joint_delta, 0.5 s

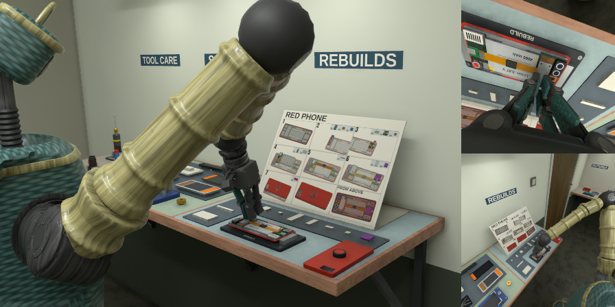R joints 148 36 41 132 -78 -53 74, 590 -128 51, 32 2 -95, -7 100 0, 6. Torso joints 443. Camera -222 -1063 494, 61 76 -23, 77 -63 -4

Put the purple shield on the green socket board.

R510542480482495486447527
